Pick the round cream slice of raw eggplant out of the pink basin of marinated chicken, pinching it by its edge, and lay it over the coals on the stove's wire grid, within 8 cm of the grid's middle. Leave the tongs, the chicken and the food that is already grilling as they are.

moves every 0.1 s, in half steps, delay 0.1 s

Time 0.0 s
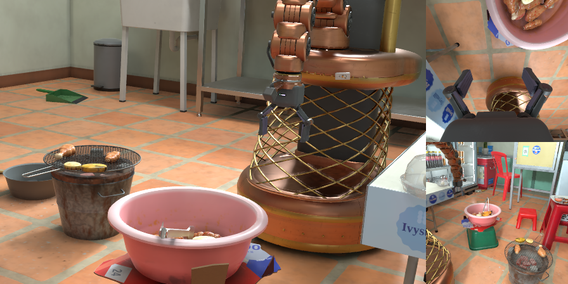C514 R547585613500600500414500551096e560477651

hold
R489498496500504500500
R471496490500512502500
R453494482497522504500
R443494478497530504497
R441496481497534504500
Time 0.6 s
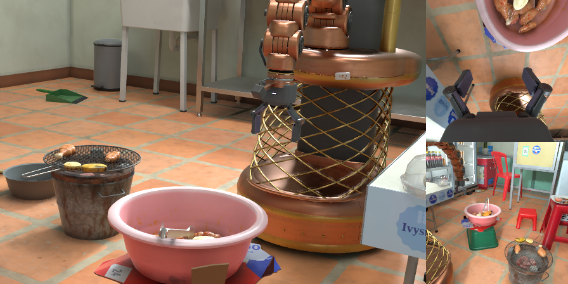C514 R540583610498600499420499560095e557478651

R443496482497536505492
R445492478497536505500
R449494481497536505488
R449494481497536505500
R451496481497536505488
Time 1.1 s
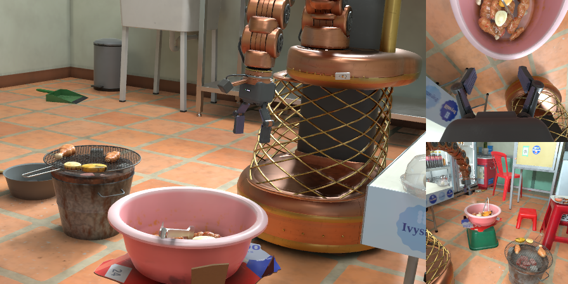C514 R525582605494600498444498583079e549482650

R449496481495534505500
R447494481495534505489
R445494480497534505500
R439494477497534505500
R444496482497530505500
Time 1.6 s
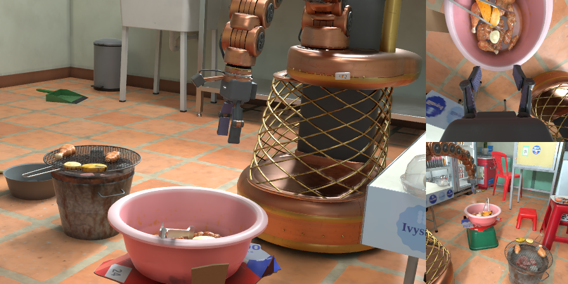C514 R511581600490599498473499596064e543489648

R454496484497522504500
R472500488500512502500
R485498495500506502500
hold
hold
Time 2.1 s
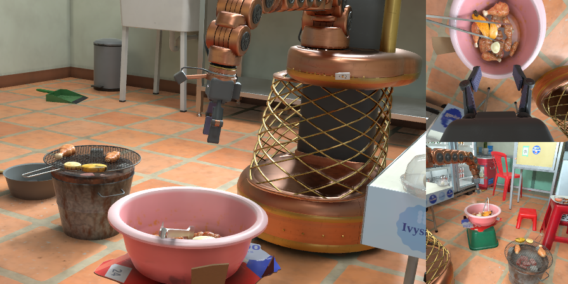C514 R503580597487599499487500599064e539500646

hold
R500502500
R500512500e500510500
R500524500e500522500
R500536500e498532500
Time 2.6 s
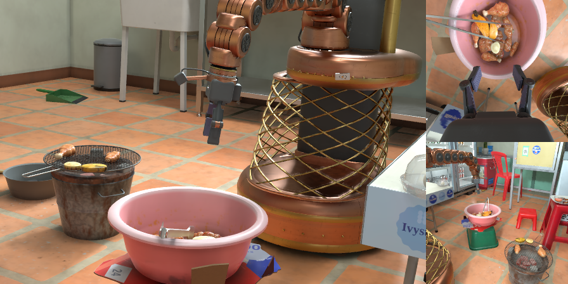C514 R503582597487599498487500599064e539500646

R500536500e500534500
R500534500e500534500
R500538500e500538500
R498540500
R500524500e500524500
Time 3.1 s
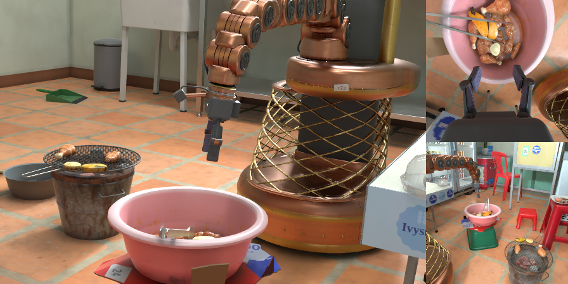C514 R503592597487599498487500599064e539510646

R500522500e500522500
R500532500e500532500
R500524500e502526498
R500526500e500526500
R500532500
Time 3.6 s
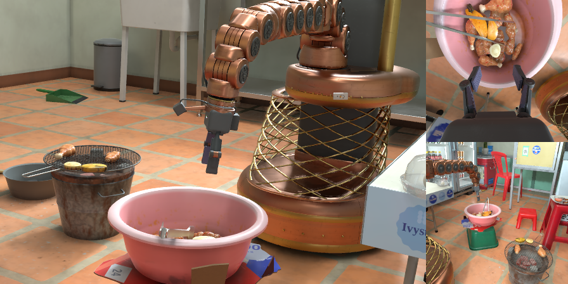C514 R503598596487599498487500599064e539517646

hold
hold
Re500500500
R500506500
hold
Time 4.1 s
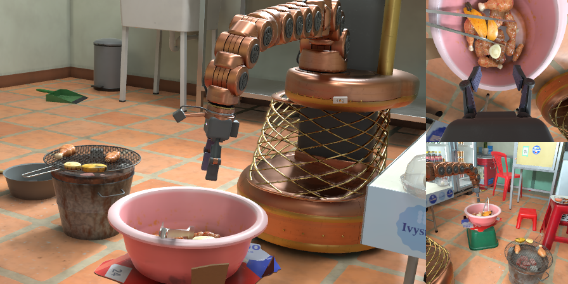C514 R503602596487599498487500599064e539521646

R500502500
hold
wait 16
R500508500e500508500
R500524500e498522500
R500540500e500538498
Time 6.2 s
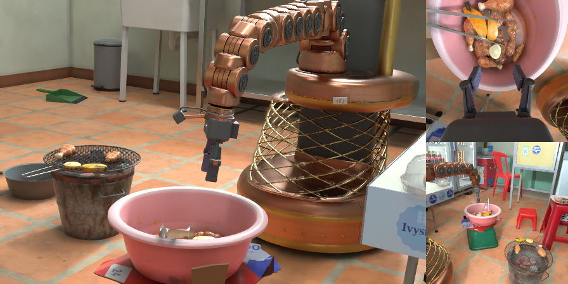C514 R503603596487599498487500599064e539522646

R500550500e500548498
R502554500e500554500
R500552502e500552500
R500548500e500548500
R500546500e500546500
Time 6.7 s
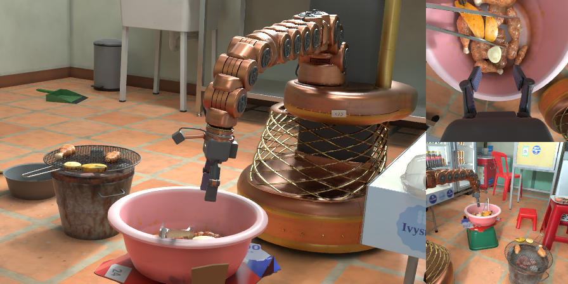C514 R503616596487599499487500599064e539535646

R500544500e500544500
R500544500e500544500
R500544500e500544500
R500542500e498540500
R500530500e500532500
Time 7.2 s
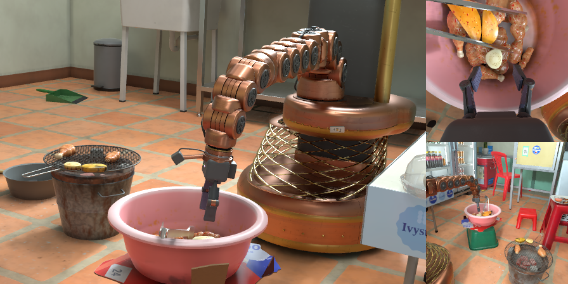C514 R503628596487599498487500599064e539547646

R500516502
hold
hold
hold
hold
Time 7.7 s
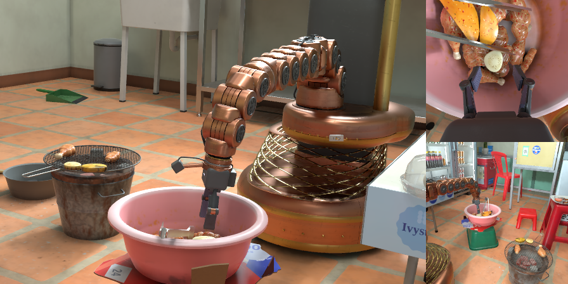C514 R503632597487599498487500599064e539551646

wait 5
R493516492499500504500
R491532486498500508500
R493544486498500508500
R494542489498500508500
R497534495
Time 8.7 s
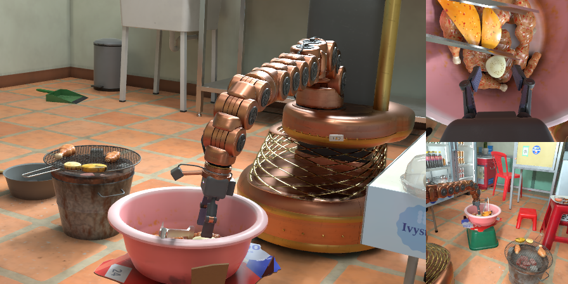C514 R501638595483599498487500599064e540559645

R500524498
R500510498
hold
R498498500500500500490
hold
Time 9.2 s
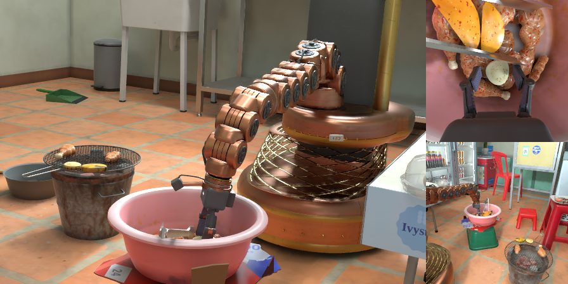C514 R501643594481598498487500599064e541565645

R500500500
hold
R500500500500500500490
R500500500
hold
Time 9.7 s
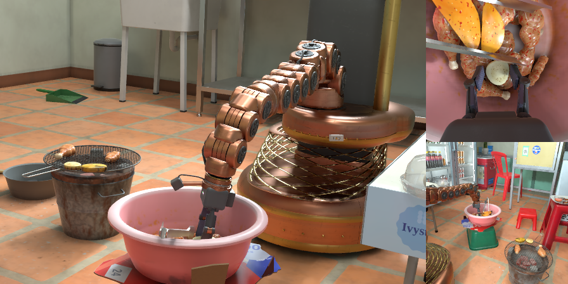C514 R501643594481598498487500599051e541566645

hold
hold
hold
R500480500
R500456500
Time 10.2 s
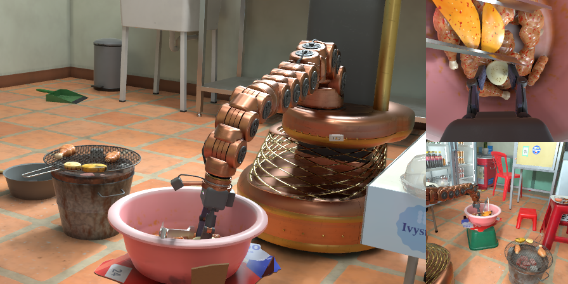C514 R501643594481598498487500599046e541565645

R498424500
R497410505
R488402520
R478412536
R465428558
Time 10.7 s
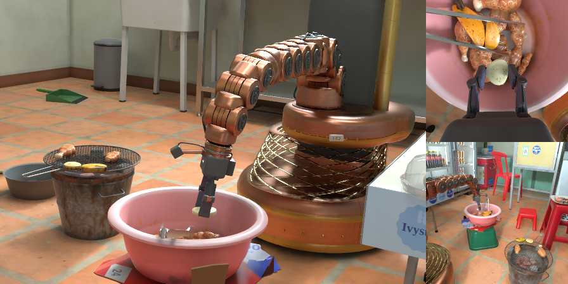C514 R499622596481598497487500599045e541545646

R456446573
R449464585
R446478593
R441488594500500500500
R441496596
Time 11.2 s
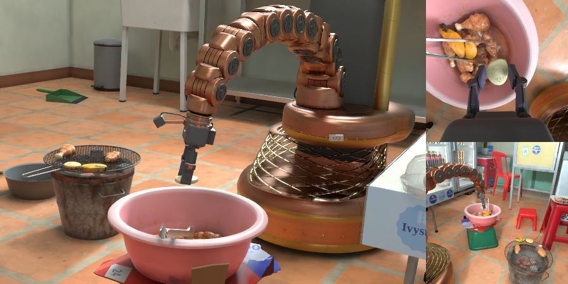C514 R487611617481598497487500599045e532523659

R443500596
R441502596
R443500594
R443500596502500502500
R443502596
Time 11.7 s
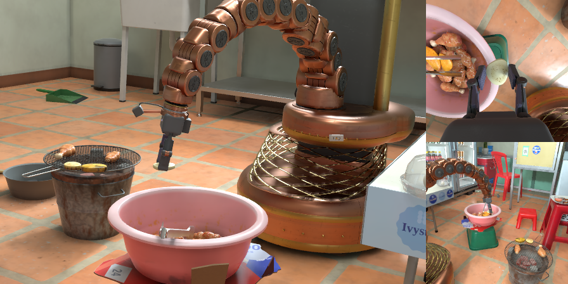C514 R472611643481598497487501599045e520515677

R441500594
R443500596
R443502596
R441500596
R441502596500502502500
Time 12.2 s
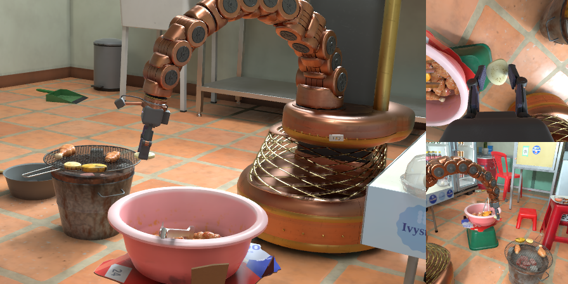C514 R456611668480598497487500599045e508512695

R441502594
R443502594
R443502596
R443502596502500502500
R443502596
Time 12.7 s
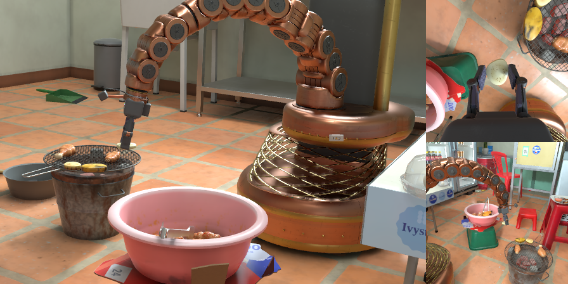C514 R441612693480598497487501599045e498513714

R443502594
R443502594
R441502596
R443506594
R443508596
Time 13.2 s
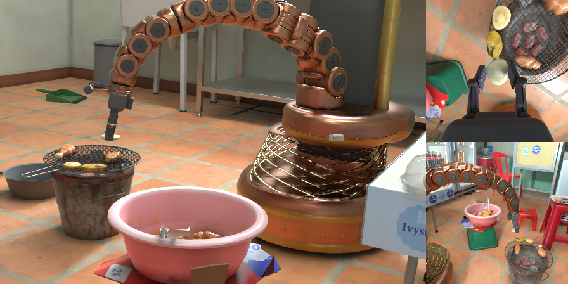C514 R426613719479598497487500599045e490518730

R444512592
R444516592
R452528582
R457528569
R472532545500500502500
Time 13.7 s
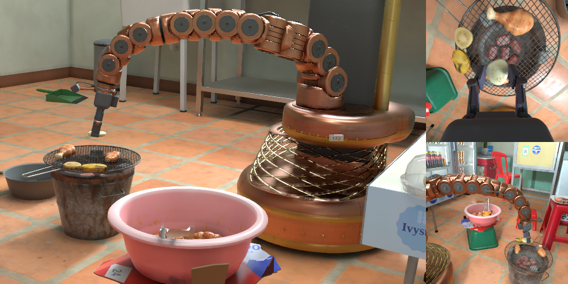C514 R412617742479598497487500599045e480530741

R484528527
R494520511
R497508504
hold
R500500500
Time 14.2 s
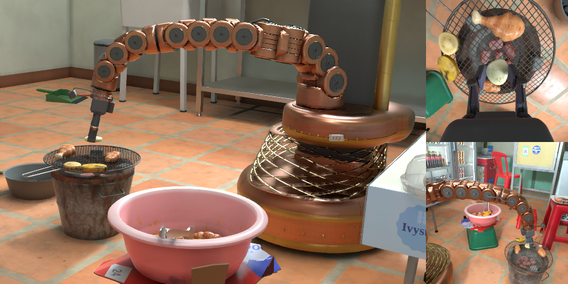C514 R409623747478598497487500599045e477538745

hold
hold
R503516496
R506534493
R506546493
R503546496
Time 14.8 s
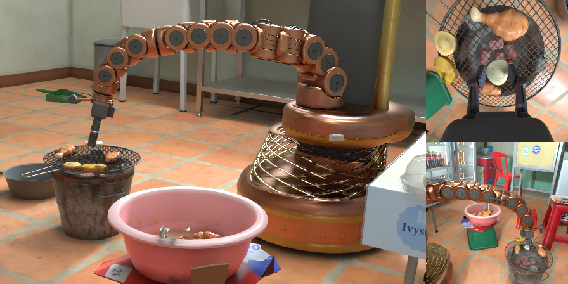C514 R409627746478598497487500599045e477540745

R502542500
R502534500
R500524500
R500516500
R500508500
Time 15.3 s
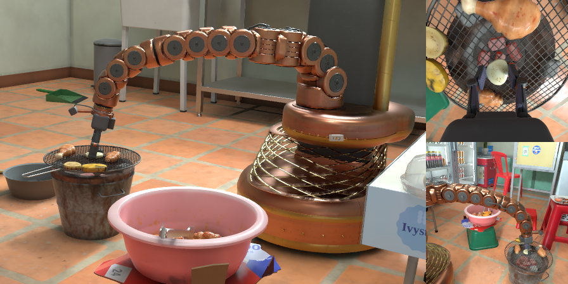C514 R409636746478598497487500599045e476547744

hold
hold
R500500500500500500513
hold
hold
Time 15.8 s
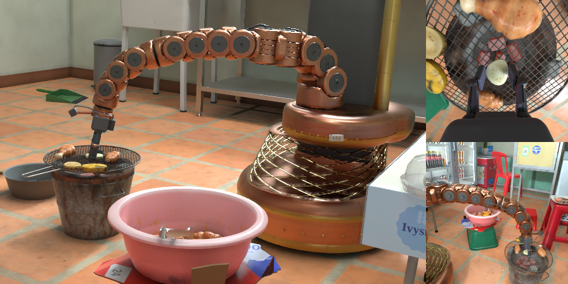C514 R410637746478598497487500599049e476547744

hold
hold
hold
R502488500
R508468502
R514442501500500500513
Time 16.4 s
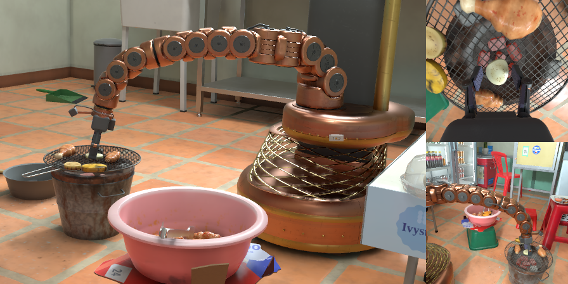C514 R410636746478598497487500599059e476547744

R520420502
R520404502500500500534
R520404504
R518418504500500498523
R514436503
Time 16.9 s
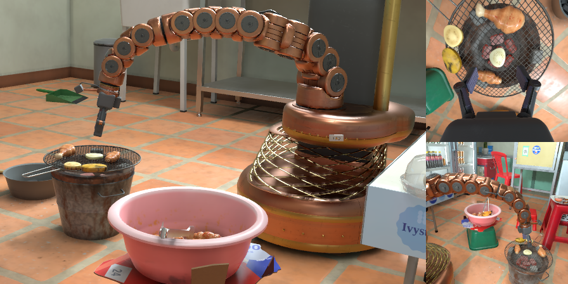C514 R414616747477597496487501599081e482527747

R508458502
R504482501
hold
hold
hold
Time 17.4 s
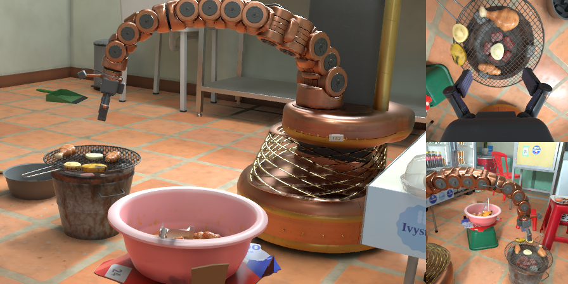C514 R416606747478598497487500599096e485520748

hold
hold
hold
hold
hold
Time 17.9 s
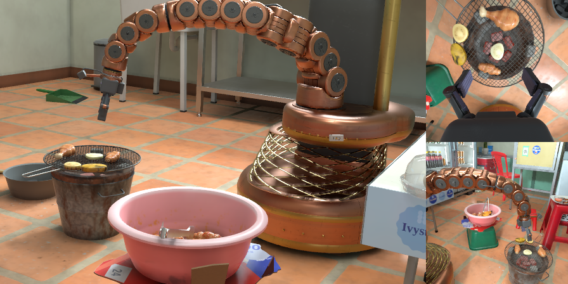C514 R416606747478598497487500599096e484520748

hold
hold
hold
hold
hold
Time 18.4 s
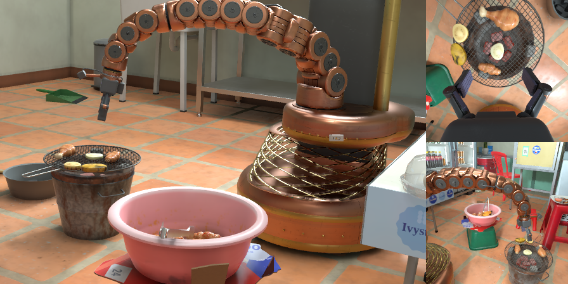C514 R416606747478598497487500599096e484520748

done
